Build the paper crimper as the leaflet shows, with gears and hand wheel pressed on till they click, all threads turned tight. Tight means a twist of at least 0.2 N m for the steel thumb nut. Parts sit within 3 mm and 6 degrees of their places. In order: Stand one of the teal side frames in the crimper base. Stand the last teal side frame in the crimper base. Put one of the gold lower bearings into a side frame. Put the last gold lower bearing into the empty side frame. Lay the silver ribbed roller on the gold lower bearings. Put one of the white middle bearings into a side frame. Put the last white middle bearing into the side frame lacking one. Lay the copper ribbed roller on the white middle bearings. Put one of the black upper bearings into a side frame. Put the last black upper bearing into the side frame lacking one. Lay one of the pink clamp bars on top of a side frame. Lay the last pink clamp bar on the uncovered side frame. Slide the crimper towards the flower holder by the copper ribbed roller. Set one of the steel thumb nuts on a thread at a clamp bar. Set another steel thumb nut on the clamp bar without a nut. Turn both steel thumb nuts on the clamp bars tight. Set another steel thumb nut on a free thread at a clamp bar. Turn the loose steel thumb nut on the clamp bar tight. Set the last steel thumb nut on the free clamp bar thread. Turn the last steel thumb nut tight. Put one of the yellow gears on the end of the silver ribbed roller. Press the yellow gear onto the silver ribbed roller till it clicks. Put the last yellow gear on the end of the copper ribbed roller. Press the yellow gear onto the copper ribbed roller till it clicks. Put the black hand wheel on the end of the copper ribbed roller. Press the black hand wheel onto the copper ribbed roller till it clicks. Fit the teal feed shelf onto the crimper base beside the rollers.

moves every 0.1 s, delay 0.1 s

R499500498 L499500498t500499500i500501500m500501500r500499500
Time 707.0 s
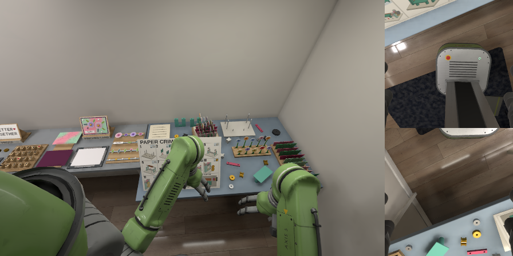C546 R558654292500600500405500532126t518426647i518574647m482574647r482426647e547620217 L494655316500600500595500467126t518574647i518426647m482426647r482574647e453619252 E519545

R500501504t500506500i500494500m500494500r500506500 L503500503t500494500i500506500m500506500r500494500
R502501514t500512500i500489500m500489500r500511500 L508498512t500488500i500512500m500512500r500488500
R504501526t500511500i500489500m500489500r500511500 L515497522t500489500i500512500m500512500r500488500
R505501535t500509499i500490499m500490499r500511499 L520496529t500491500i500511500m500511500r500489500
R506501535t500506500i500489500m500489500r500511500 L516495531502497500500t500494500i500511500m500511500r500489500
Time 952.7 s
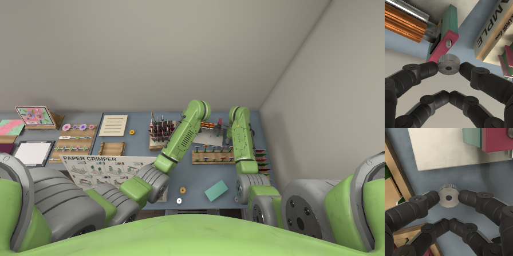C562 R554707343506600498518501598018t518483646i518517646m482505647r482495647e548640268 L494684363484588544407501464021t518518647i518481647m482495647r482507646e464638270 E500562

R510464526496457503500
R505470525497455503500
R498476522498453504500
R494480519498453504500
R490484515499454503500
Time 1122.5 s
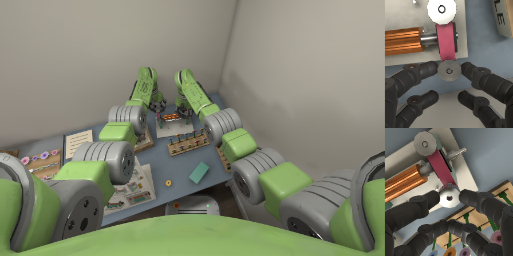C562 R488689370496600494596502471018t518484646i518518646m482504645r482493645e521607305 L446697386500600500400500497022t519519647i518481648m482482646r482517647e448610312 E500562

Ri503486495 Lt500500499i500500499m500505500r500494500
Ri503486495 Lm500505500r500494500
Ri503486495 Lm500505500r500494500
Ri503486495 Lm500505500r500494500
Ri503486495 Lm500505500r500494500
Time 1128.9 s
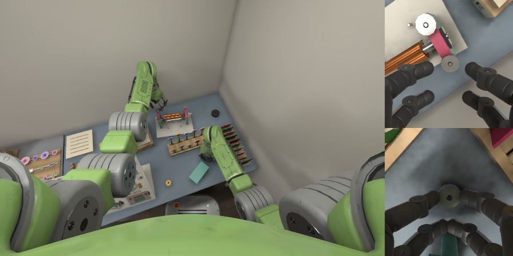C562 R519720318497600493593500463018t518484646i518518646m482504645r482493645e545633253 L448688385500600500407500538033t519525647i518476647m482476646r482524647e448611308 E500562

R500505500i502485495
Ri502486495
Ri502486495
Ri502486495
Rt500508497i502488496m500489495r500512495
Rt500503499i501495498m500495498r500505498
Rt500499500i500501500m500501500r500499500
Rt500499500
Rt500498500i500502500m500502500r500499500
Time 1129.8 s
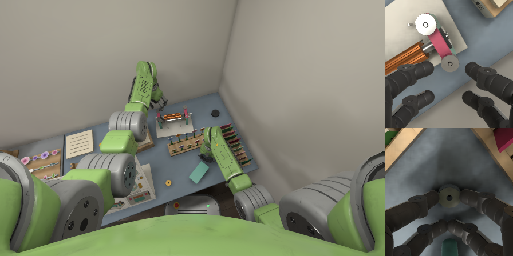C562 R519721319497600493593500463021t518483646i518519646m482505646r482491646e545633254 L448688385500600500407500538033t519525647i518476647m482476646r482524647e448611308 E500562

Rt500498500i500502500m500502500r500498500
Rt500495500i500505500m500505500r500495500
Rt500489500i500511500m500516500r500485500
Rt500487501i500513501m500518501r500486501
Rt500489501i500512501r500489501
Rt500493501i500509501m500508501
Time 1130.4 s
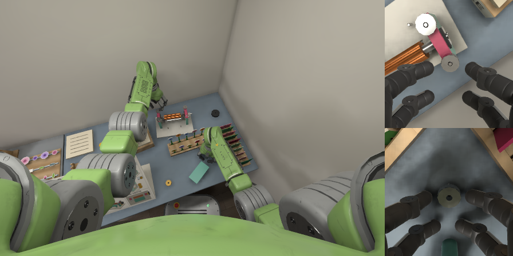C562 R519721319497600493593500463039t518473646i518527646m482518646r482480646e545633254 L448688385500600500407500538033t519525647i518476647m482476646r482524647e448611308 E500562

Rt501497500i500504500r500497500
Rt500504500i500497500
hold
Rt500505500
R500493498t500504500i500495500
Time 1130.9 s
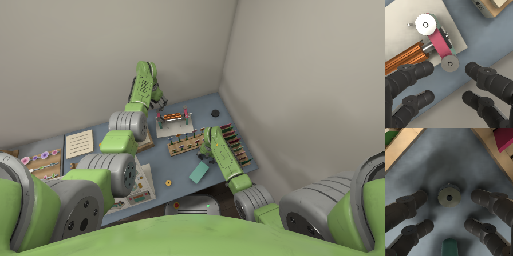C562 R519721319497600493593500463045t518470647i518531646m482525647r482474646e545633254 L448688385500600500407500538033t519525647i518476647m482476646r482524647e448611308 E500562

R501484498t500502500i500499500m500499500r500501500
R502477499501508498500t500505498i500493498m500493498r500508498
R503475498502518496500t500501500i500498500m500501500r500500501
R504479496504530494500r500498500
R505485494505539492500m500504501r500496501
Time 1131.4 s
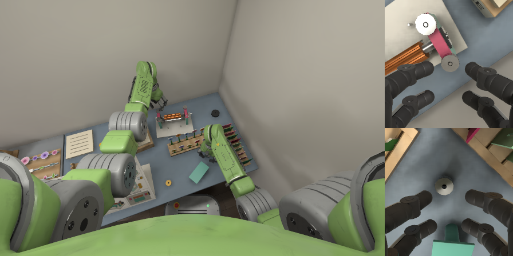C562 R521711318501600496581497441036t518474646i518526646m482524646r482476646e546631249 L448688385500600500407500538033t519525647i518476647m482476646r482524647e448611308 E500562

R506489494507544492500
R505492496508546492500e503499493
R504494497510546493500e502499495
R503494498511546494500
R502494499512545496500
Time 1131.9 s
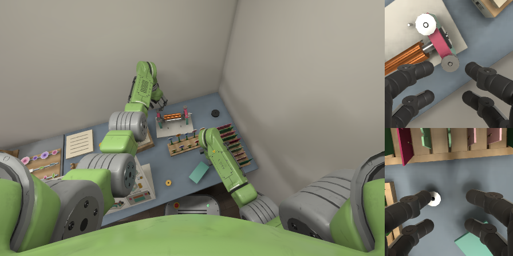C562 R523706316515599506511504401036t518474647i518526646m482526647r482474647e548631244 L448687385500600500407500538033t519525647i518476647m482476646r482524647e448611308 E500562

R502495499514545497500
R501496499515545497500
R501496500516544498500
R500497502518544499500
R499498502519543500500
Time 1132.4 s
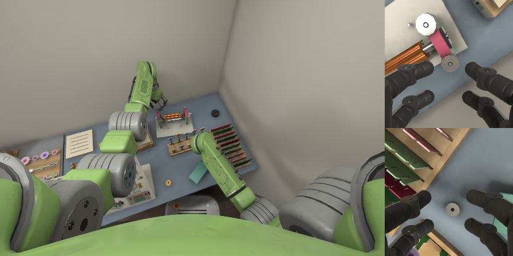C562 R524704317528595516437531428036t518474647i518526646m482526647r482474647e549634243 L448687385500600500407500538033t519525647i518476647m482476646r482524647e448611308 E500562

R499499503521542501500
R499500504522542502500
R498502504523542504500
R498503504525540505500
R498506505526539505500
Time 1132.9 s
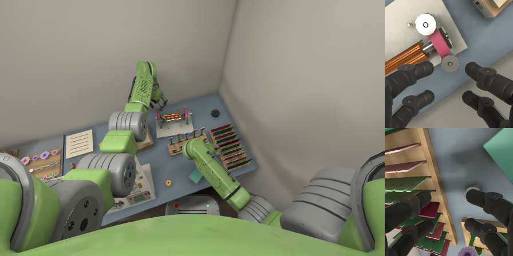C562 R524704320541587527409541506036t518474647i518526646m482526647r482474647e548638245 L448687385500600500407500538033t519525647i518476647m482476646r482524647e448611308 E500562

R498508505526538506500
R499510505526535507500
R499511505524531507500
R499512504521525506500
R499511503517520506500
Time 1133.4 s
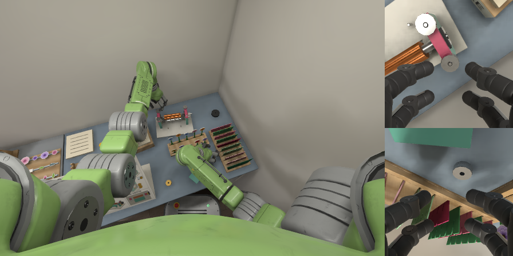C562 R523710323551578536429514570036t518474647i518526646m482526647r482474647e545641248 L448687385500600500407500538033t519525647i518476647m482476646r482524647e448611308 E500562

R500510501512514505500
R500507500509509503500
R501504499505505502500
R501501499
hold
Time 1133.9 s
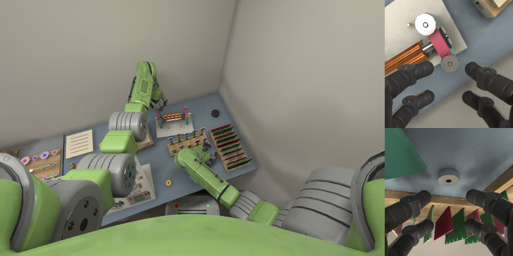C562 R523713324553575539441500581036t518474647i518526646m482526647r482474647e544642249 L448687385500600500407500538033t519525647i518476647m482476646r482524647e448611308 E500562

hold
R500506499
R500512499
R499513499
R500510499
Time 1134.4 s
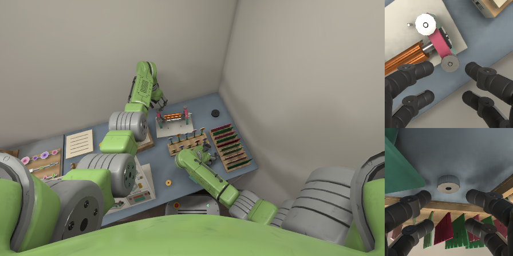C562 R523716324553575539441500581036t518474647i518526646m482526647r482474647e543642250 L448687385500600500407500538033t519525647i518476647m482476646r482524647e448611308 E500562

R500505499500500500500
hold
R501501499
hold
Rt500503500i500498501m500497500r500503500
R501500499t500505500i500496500m500495500r500505500
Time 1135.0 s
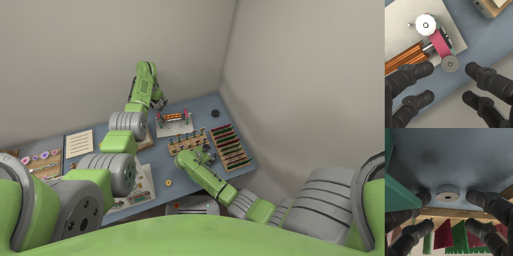C562 R523718324553575539441500581036t518474647i518526646m482525647r482475647e542643251 L448687385500600500407500538033t519525647i518476647m482476646r482524647e448611309 E500562

Rt500506500m500495500
R501500499t500505500i500495500m500495500r500505500
Rt500505500i500495500m500495500r500505500
Rt500506500i500495500m500495500r500505500
Rt500506500i500495500m500495500r500505500
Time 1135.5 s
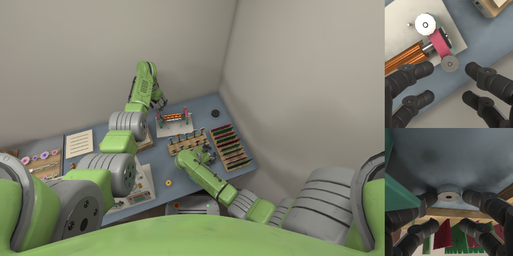C562 R523718324553576539441500581024t518482647i518522647m482519647r482481647e542643250 L448687385500600500407500538033t519525647i518476647m482476646r482524647e448611308 E500562

Rt500506500i500495500m500495500r500505500
R501500499t500500499i500499500m500495500r500505500
Rm500495500r500505500
Rm500495500r500505500
Rm500495500r500505500
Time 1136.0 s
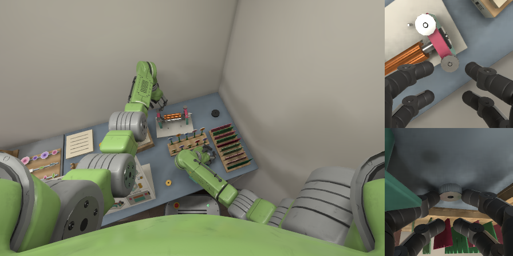C562 R523718324553576539441500581022t518483647i518521647m482511647r482488647e542643250 L448687385500600500407500538033t519525647i518476647m482476646r482524647e448611308 E500562

Rm500494500r500505500
Rm500495500r500505500
Rt500503499i500495498m500496498r500504498
Rt500507498i500489496m500492495r500509495
Rt500510496i500483494m500487492r500513492
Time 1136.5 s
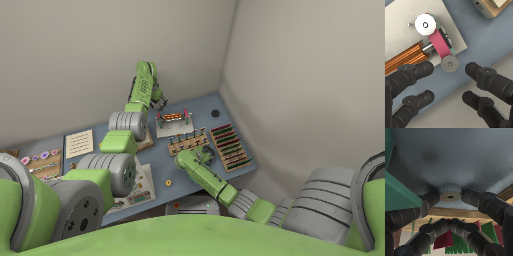C562 R523718324553576539441500581020t518484646i518520646m482506646r482494646e542643250 L448687385500600500407500538033t519525647i518476647m482476646r482524647e448611308 E500562

R500498499t500505498i500492498m500494497r500506497
R500490499t500504499i500494499m500496498r500504498
R500482500498501502500i500495499
R501486500491504513500
R502495499484507525500t500505498i500493498m500494498r500505498
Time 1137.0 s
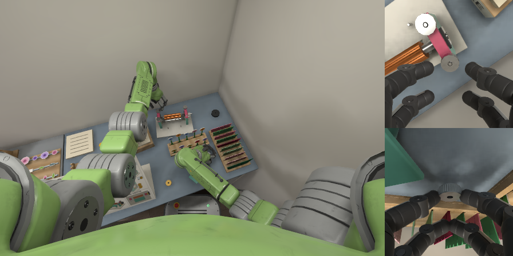C562 R523714324551578536442500582020t518484647i518520646m482506646r482494646e543642249 L448687385500600500407500538033t519525647i518476647m482476646r482524647e448611308 E500562

R502500500481509533500t500504498i500494498m500495498
R502500501481509534500t500505498i500493498m500494498
R502500502483508530500t500504498i500494498m500495498
R501502502487506524500
R500506500492503514500
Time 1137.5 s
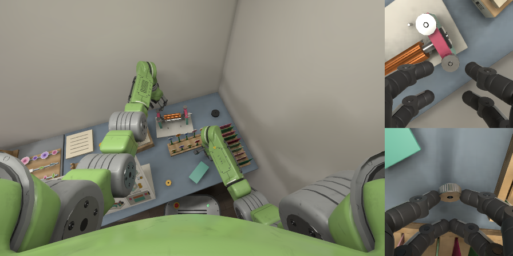C562 R522715324503600502455500589019t518484646i518520646m482506646r482494646e546641249 L448687385500600500407500538033t519525647i518476647m482476646r482524647e448611308 E500562

R500509498497501506500
R500506499
hold
hold
hold
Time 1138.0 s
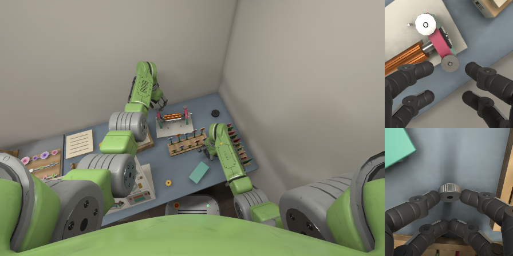C562 R522717324494600497457500590019t518484646i518519646m482506646r482494646e546641252 L448687385500600500407500538033t519525647i518476647m482476646r482524647e448611308 E500562

R500500499t501500501i500497501
hold
Rt501500502
Rt500502501i500495500
Rt500504499i500494498
Rt499505497i500494498
